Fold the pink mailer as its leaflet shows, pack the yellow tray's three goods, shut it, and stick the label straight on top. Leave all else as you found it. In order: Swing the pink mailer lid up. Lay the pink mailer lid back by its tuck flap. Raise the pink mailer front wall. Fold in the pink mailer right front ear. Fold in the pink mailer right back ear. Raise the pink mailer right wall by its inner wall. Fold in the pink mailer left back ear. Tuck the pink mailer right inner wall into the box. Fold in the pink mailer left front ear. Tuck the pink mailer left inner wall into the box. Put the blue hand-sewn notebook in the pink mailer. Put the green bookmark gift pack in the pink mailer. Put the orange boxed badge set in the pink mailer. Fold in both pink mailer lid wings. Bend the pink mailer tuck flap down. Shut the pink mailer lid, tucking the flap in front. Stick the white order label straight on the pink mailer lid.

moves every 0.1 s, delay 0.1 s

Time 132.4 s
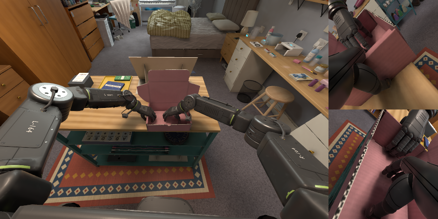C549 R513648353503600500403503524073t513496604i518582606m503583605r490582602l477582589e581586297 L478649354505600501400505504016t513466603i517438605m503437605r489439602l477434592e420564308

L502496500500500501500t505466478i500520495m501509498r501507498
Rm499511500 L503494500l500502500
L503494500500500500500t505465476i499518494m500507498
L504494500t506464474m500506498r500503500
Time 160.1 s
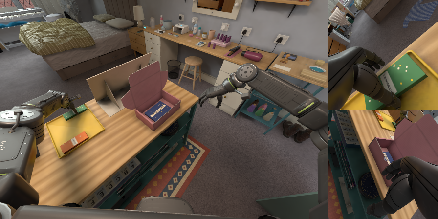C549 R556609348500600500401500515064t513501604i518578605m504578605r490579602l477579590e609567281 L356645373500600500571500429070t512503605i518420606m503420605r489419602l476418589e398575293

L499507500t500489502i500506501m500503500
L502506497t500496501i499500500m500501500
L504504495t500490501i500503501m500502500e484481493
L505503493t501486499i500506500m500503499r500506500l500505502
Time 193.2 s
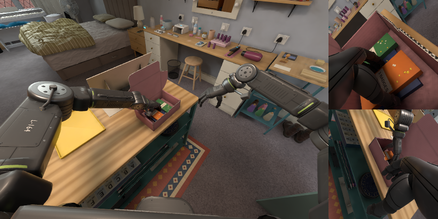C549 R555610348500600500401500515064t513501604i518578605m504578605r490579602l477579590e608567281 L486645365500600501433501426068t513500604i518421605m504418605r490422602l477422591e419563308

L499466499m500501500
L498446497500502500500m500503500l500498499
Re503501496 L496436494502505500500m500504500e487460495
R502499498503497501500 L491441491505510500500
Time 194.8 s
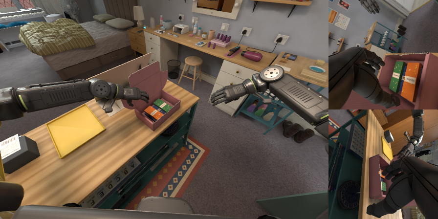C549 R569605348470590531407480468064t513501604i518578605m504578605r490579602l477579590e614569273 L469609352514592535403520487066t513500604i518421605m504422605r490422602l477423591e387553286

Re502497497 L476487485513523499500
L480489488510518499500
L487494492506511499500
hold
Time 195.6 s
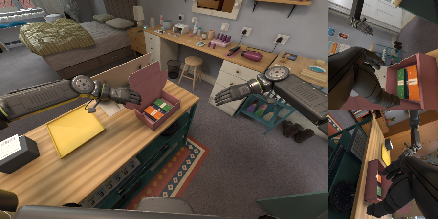C549 R571604348464586535411479458064t513501604i518578605m504578605r490579602l477579590e614568273 L462604347525586544403521515066t513500604i518421605m504422605r490422602l477423591e381558277

hold
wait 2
B501498503
B502492511
B505483521
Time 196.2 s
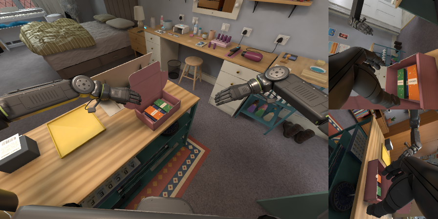C549 R571604348464586535411480458064t513501604i518578605m504578605r490579602l477579590e615568273 L462604347525586544403521515066t513500604i518421605m504422605r490422602l477423591e381558278

B508474532
L503502504 B511466543
B513459552
L500502504500500500500 B516453560
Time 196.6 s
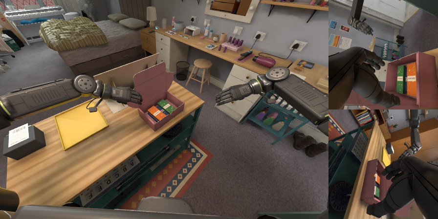C549 R573604349464586535411480458064t513501604i518578605m504578605r490579602l477579590e615568273 L463604348525586544403521515066t513500604i518421605m504422605r490422602l477423591e382558282

B518448566
B520444572
B521441576
L499502502 B522439579
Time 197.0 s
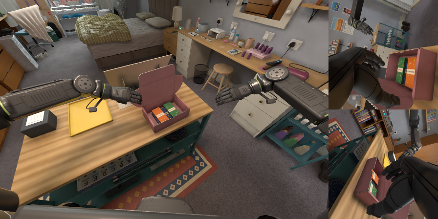C549 R573604349464586535411480458064t513501604i518578605m504578605r490579602l477579590e614568271 L463604348525586544403521515066t513500604i518421605m504422605r490422602l477423591e381558283

B523437581
B523437581
B522439578
B521442574
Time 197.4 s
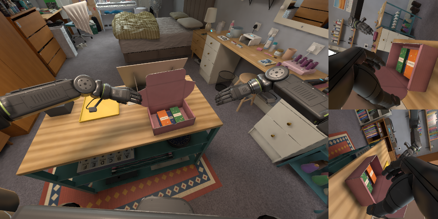C549 R572604349464586535411479458064t513501604i518578605m504578605r490579602l477579590e613568271 L463604348525586544403521515066t513500604i518421605m504422605r490422602l477423591e381558282

B520446570
B518450565
B516456558
B514463549
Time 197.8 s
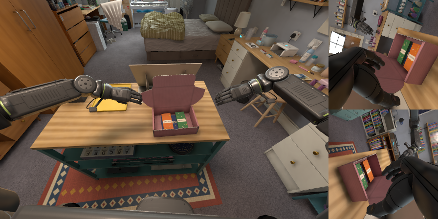C548 R573603350464586535411480458064t513501604i518578605m504578605r490579602l477579590e616569274 L464604349526586544403521515066t513500604i518421605m504422605r490422602l477423591e384559284

B511470539
B507477528
B503486517
B501494507
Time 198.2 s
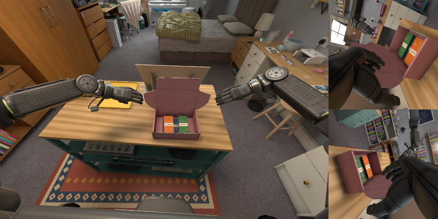C549 R574604350463586534412479458064t513501604i518578605m504578605r490579602l477579590e615569276 L464604349525586544403521515066t513500604i518421605m504422605r490422602l477423591e384559282

hold
hold
hold
hold
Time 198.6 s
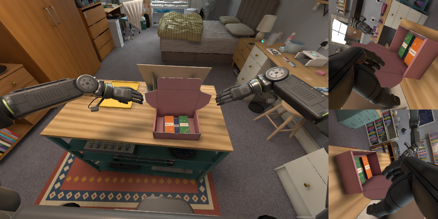C549 R574604351464586535411480458064t513501604i518578605m504578605r490579602l477579590e617569277 L465604350525586544403521515066t513500604i518421605m504422605r490422602l477423591e386559282

hold
hold
hold
hold
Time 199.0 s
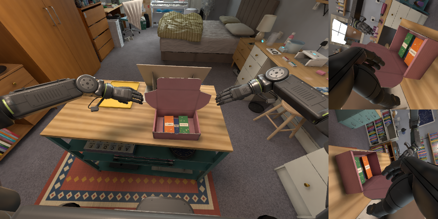C549 R574604351464586535411480458064t513501604i518578605m504578605r490579602l477579590e617569277 L465604350525586544403521515066t513500604i518421605m504422605r490422602l477423591e386559282

R486501512501497502500t500498500i500501500m500502500r500501500l500501500 L506501510501508499500t500502500i500498500m499498500r500497500l499495498
R472500522503493505500t500493500i500507500m500507500r500506500l499505498 L513501518502515498500t500508500i500494500m499492500r500492500l500494497
R461499528504491506500t500490499m500511500r500510500l499507496e478503527 L519500524503521497500t500510499i500491499m500490500r500490500l499490495
R458500529504491506500e477500526 L521500527503523496500m500492500r500492500
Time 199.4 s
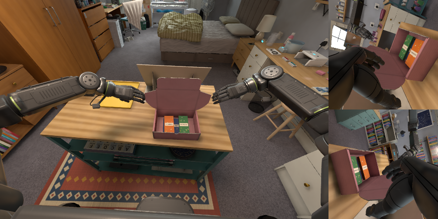C549 R569603354460585535414478454073t513497604i518583605m503582605r490583603l477583589e614570281 L467604353530585542405522524075t512505605i518417605m503417605r490416602l477420590e388560286

R461501521503494504500i500504500e484499517 L522499527504524496500i500496499l499494497
R466501512t500498500m500501500e492500508 L523499526504524496500l499495498
R471502504e499500501 L528500521503521497500
R475502502 L533501515502516498500
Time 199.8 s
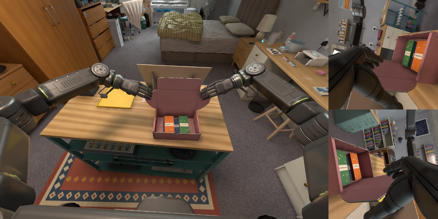C549 R556603359454582534418476448080t513490603i518588605m503589605r490589603l477584588e607570289 L475603360545582535416524549081t513510603i518412604m503411605r490411602l477414587e399564296

R482503501 L535502508
L533503503501504500500
L523502500
L512502500
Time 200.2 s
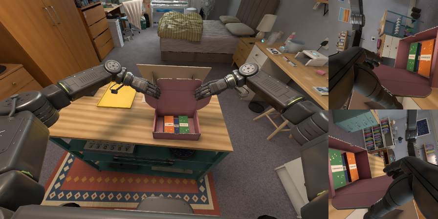C549 R551603359454582535418476448080t512490603i518588605m503589605r490589603l477584588e605571290 L486603362549581531423524559081t513510603i518412604m503411605r490410602l476412586e409566304

hold
hold
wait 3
R501502504 L500502503
R502503505 L501502504t500499500
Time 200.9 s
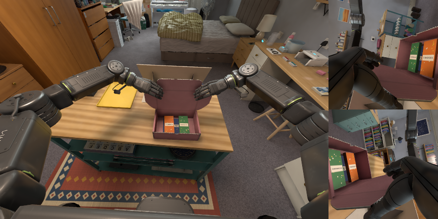C549 R551603359454582535418476448080t512490603i518588605m503589605r490589603l477584588e605571290 L487603362549581531423524559081t512510603i518412604m503411605r490410602l476412586e411567304

hold
hold
Lt500501500
hold
hold
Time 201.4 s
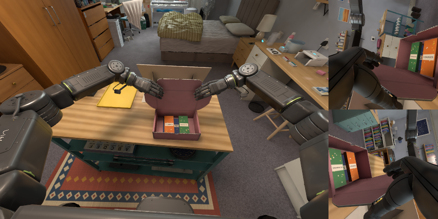C549 R551604360454582535418476448080t513490603i518588605m503589605r490589603l477584588e604571290 L488603362549581531423524559081t512510603i518412604m503411605r490410602l476412586e411567305

R499505497498502495500t500501500i500501500m500499500l500498501 L500505496498497505500i500499500m500502500r500501500l500499500
R497508492495506489500t500506501i500495501m500493500r500494500l500495502 L501508491495494511500t500494501i500504501m500507500r500506500l500503502e490483497
R495509488493509485500t500510501i500490501m500490500r500490500 L503509487493491515500t500489501i500510501m500505500r500511500l501508504
R494507488492513485500t500506502i500496501m500497500r500493500l499500500 L504508487492488515500t501501500i500510501m500505500r500504500
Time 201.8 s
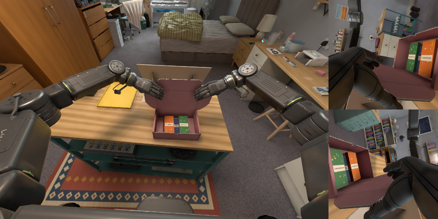C549 R551605359458584534416478450080t512492604i518587605m503587605r490588603l477581589e606570289 L488604361545584531420521556081t512510603i518412604m503414605r490412602l476412586e410565304

R492506489492515487500t501513503i500496501m500499500l499503499 L507506488493485514500i500505500m500505500r500504500l500503502
R489505490492518489500t501520503i500494502m500498501 L509505489494482512500t501492501m500502500r500504500l500503501
R486504491494519493500t502521502 L512504489496480508500t502472502i500507501m500504500
R483503492497521496500t501518501i500492501m500495500r500498500l499499500 L515503490497479504500t503455499i499517501m500508500e494474496
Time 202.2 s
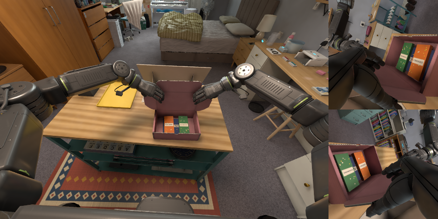C549 R549606355477592532407489465066t512502606i518580607m503581606r490581603l477581590e609567287 L489606357525592530410511542078t511511603i518421605m503420605r490420602l477419589e409558305

R480502493499522499500 L519502491498478501500t504451492i499522500m500511500
R479501495500522500500t501509499i500497499e512488488 L522502494499478500500t503470495i500512500m500506500
R476501498500522501500t501508498i500498499m500498500r500498500l500499501 L525501496500478500500t502474490i500517495m500518498r500505500l499502500
R474501501500522501500m500498500 L527501499500478499500t500491496i500510497r500511500l499508500
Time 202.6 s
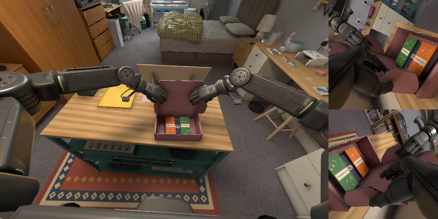C549 R544607352489594533401492489048t512513607i518571608m504577606r490579603l477579590e613565284 L494607353514594532402508518022t514469603i517441606m503429605r490423602l478424591e409551305

R470501505500522501500t501509498i500498499m500497500r500497500l500498501 L530500504500477499500t500499499i500505498m500513499r500515500l498512500e531454508
R468501508500521501500t501510497i500497499m500496499r500496500l499496501 L531500506500479499500t499505502i500498501m500504501r500517500l498515499e536460509
R475500508500515501500t501514495i500488497m500487498r500493500l499494501 L524500507500485499500t499505501i501497501r500515500l499513499e529470506
R487500506499508500500t501509497i500491498m500488499r500489500l500490501 L512500506499492500500t499504501l500509500e515482502
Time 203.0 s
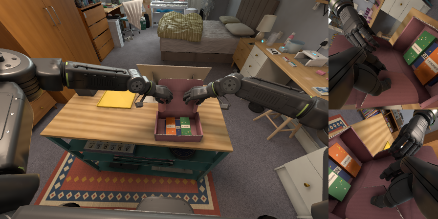C549 R536607353497594535401492514040t513518606i518568607m504574605r490576603l477577591e611562286 L502607353505594534401508493009t514468602i517448604m503444604r490438603l477437592e418539308

R503502503494500498500t499486500i500504499m500499500r500496500l500497500 L495501505494500503500t499515502i500491501m500494501r500495500l500494500e496499498
R515502500488495497500t499474501i500515501m500511501r500505500l500503500 L483502502488505505500t499521501i500486501m500488500r500487500l500488500
R516502500488495497500t499469500i500517501m500514501r500511500l500508499 L482502501488505504500t500528500i500482501m500484500r500482500l499481500
Rt499476497 Lt500529497i500482500m500483500r500486500l500485499
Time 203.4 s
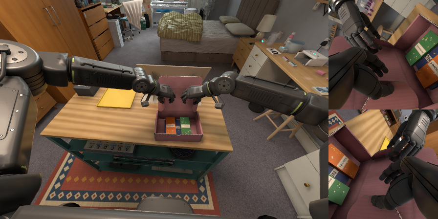C549 R534607353500595530402494519043t513512605i518568605m504568605r490570603l477571592e609561288 L503607354501595530401505488031t513483604i518439605m503439605r490440603l477438592e420538309

R504501501t499485497 Lt500523496i500488500r500487499
Rt499493498l500503499 Lt501509498l501495498
Rt499499500 Lt500494502
Rt500502501 Lt500489503
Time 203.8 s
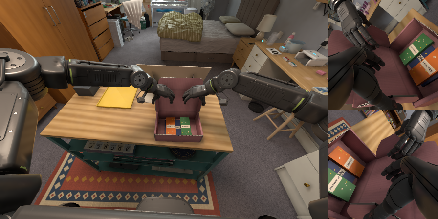C549 R537607352501597523401497516078t512487602i518578606m503578605r490579603l477578591e609560288 L501607353501597523400503490077t513512602i518422606m503423605r490423602l477424591e418541308

Rt500505501 Lt499489503l499497499
Rt500508501 Lt500491501
Rt500510501 Lt500493501
Rt500509501 Lt500495500
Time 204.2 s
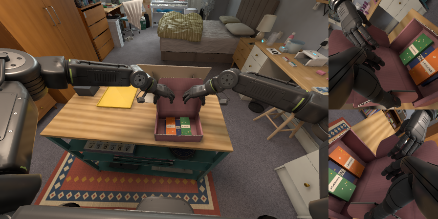C549 R537607352501597523401497516073t512492603i518578606m503578605r490579603l477579590e609560288 L501607353500597523401503490066t513501605i518422606m503422605r490421602l477421590e418541308

R499501501t500508501
R498501500 L499502501500501500500
R504499495496500499500t500504501 L493499498495500500500t499499500
R514495490489501499500 L483496493488499501500
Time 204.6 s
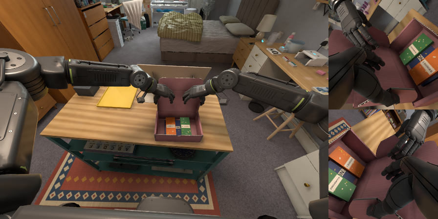C549 R537607352501597523401497516065t512500604i518578606m503578605r490579603l477579590e609560288 L501607353501597523400503491063t513497605i518422606m503422605r490421602l477420590e418541308

R523490484483505500500t501503500 L474490487483495501500t499500500
R526486479480510502500 L471486481481490499500t500502500
R522487482484511502500t500499500 L476487483484490499500
R513492488490508502500 L485492489t500502500
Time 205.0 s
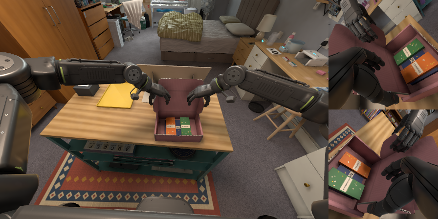C549 R543604347501600509402499521062t513503604i518578606m504578605r490579603l477579590e612559285 L494604349499600509401501486062t512497605i518422606m503422605r490421602l477420590e413542305

Rt500497501
Rt500499500
hold
hold
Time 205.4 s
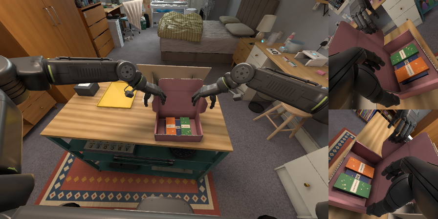C549 R546602343500600501404500528064t513501605i518578606m504578605r490579603l477579590e614558283 L490602345500600500402500480064t512499605i518422606m503422605r490421602l477420590e409541304

R500501501
hold
R500501501 L499501501
R500501501
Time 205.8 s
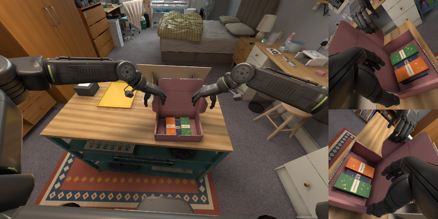C549 R546602343500600500404500528064t513501604i518578606m504578605r490579603l477579590e614558283 L490602345500600500402500480064t512499605i518422606m503422605r490421602l477420590e409541304

hold
hold
R504512487500492500500t500504500i500499500m500497500r500498500l500498501 L506481499500493499500t500498500i500502500m500503500r500504500l500503501e499477493
R508524473500484500500t500509500i500493500m500491500r500492500l500492502 L513461497501487498500t500492500i500508500m500509500r500510500l500508502e501461489
R511535462499478500500t500512500i500490500m500488500r500489500l500489502 L520444495502482497500t500489500i500511500m500512500r500513500l500511501e504449485
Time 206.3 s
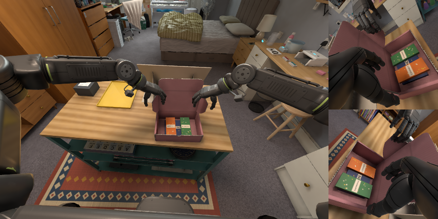C549 R547603341500600500403500524061t513503604i518577606m504576605r490578603l477578590e615558282 L491599345500600500403500477062t512498605i518423606m503423605r490423602l477422591e410540303

R512540460499477500500t500510500i500490500m500489500r500489500l500493501 L523439494502480497500t500490500i500511500m500511500r500507500l500507501e507447483
R509546470499481500500t500504500i500492500m500495500r500496499l500496500 L524444499502479497500t500497500i500504500m500505500r500505500l500504500e514448484
R504550482500487500500t500503500m500497500r500496499l500497500 L524452507502478497500t500497500i500504500m500503500r500503500l500503500e520451486
R501553495t500503500i500498500m500498500r500498500 L525466517502477496500t500497500e528457490
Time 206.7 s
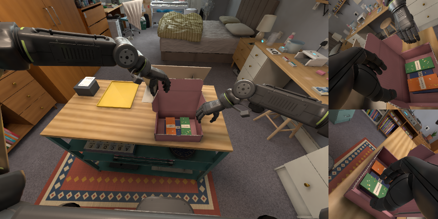C549 R550616329500600500400500501040t513513604i518566606m504565605r490567602l477569592e618563277 L498580344503600503410504456041t512488605i518434606m503435606r490434602l477432592e412524300

R499553502t500511499i500495499m500496499 L526478526502477496500t501496499i500503499m500502499e534463494
R498553505t500501500i500499500m500499500 L527487531503477496500t501485498i500509499m500505499
R498550505m500501500 L527492534503477496500t500499500i500501500m500500499e541476500
R498537504i500502500 L527497535503477496500i500498500m500499500e540485503
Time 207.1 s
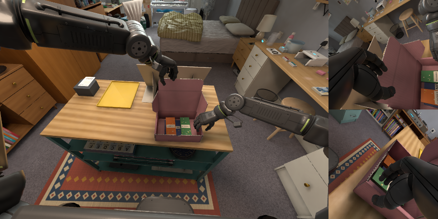C549 R550633329500600500400500497031t513519604i518562606m504562605r490565602l477566592e616569278 L507572351506600506425508434028t513480604i518440605m503438605r490436602l477434592e423513299

L525502535503477496500e539491505
L519513527503483497500i500498500e529501508
L512525518502489498500e517508509
L505534509e505515511
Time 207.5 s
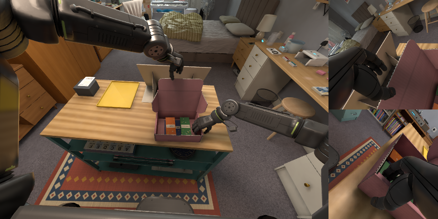C549 R549640329500600500400500497036t513515604i518564605m504564605r490565602l477566592e614573279 L514573360507599510442513419035t512484605i518436605m503437605r490436602l477434592e435511302

L502536505e499518511
L500527503e496513507
Le496506503
hold
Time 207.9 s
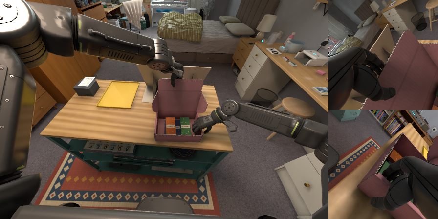C549 R549640329500600500400500497036t513515604i518564605m504564605r490565602l477566592e614573279 L516583361508599511445514418035t512485605i518436605m503437605r490436602l477434592e437518306

hold
hold
L499502502
hold
hold
R499502502 L499502503
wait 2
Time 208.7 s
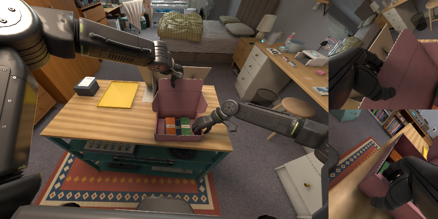C549 R549640329500600500400500497036t513515604i518564605m504564605r490565602l477566592e614573279 L516584362508599511445514418035t512485605i518436605m503437605r490436602l477434592e437519307

hold
hold
Rt500505500i500495500m500495500r500495500l499497500 L501508503501499502500t500494500i500505500m500505500r500505500l500505500
L503516503502499504500t500488500i500511500m500510500r500511500l500511500
Rt500505500i500495500m500495500r500495500 L504522504505499506500i500512500m500511500r500511500l500512500
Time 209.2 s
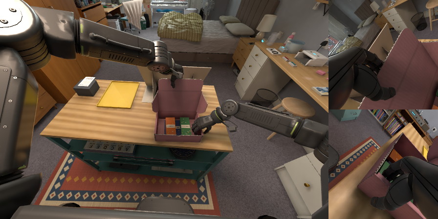C549 R549640330500600500400500497034t513516604i518563605m504563605r490564602l477566592e614573279 L516585362507599512445514418034t512484605i518437605m503437605r490437602l477435592e437519307

Rt500504500i500495500m500495500r500494500l500497500 L505522505509499506500t501494499i500502500m500501500r500506500l500505500e509508505
Rt500504500i500495500m500495500r500494500l500496500 L503517505515500504500t502481493i500509497m500505498r500504500l500504500e500513506
Rt500504500i500495500m500495500r500494500 L501511505521500502500t500499500i500502500m500503500e493516506
Rt500504500i500495500m500495500r500494500l500496500 L500506506524500500500t501489496i500508498m500504499r500504500l500504500
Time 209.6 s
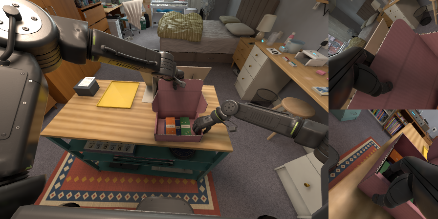C549 R549640330500600500400500497022t513522605i518556605m504556605r490556602l477562592e614573279 L517591363501598520445517419012t513471603i518447605m503445605r490447602l477445592e441523309

Rt500504500i500495500m500495500r500494500l500495500 L500505507525500499500t502478489i499513495m500506498r500504500l500503500
Rt500504500i500495500m500495500r500494500l500494500 L500507509525500498500t503468481i499518492m501508496
Rt500504500i500498500m500495500r500494500l500494500 L500508511526500498500t502473485i499512495m500505498
Rt500505500i500500499m500500499r500498499l500494500 L500508511526501498500t501476488r500502500l500502500e499524507
